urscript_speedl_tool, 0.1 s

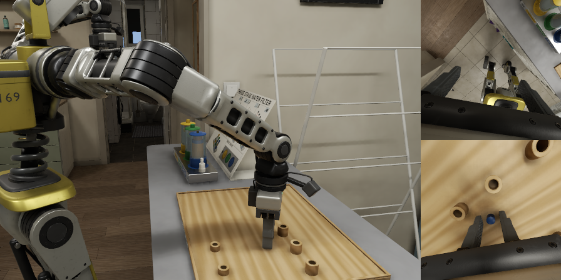R 126 392 656, 0 100 0, -25 0 -97, 32. L -380 53 1236, 0 100 0, 71 0 -70, 110. Base. Camera 414, 0 25 97, 100 0 0

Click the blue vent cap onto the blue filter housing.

speedl(in_tool([0.000, 0.000, 0.000, 0.00, 0.00, 0.00]), a=5) # right
rq_move(255) # right
speedl(in_tool([0.000, 0.000, 0.000, 0.00, 0.00, 0.00]), a=5) # left
rq_move(0) # left
set_base([0.000, 0.000, 0.00])
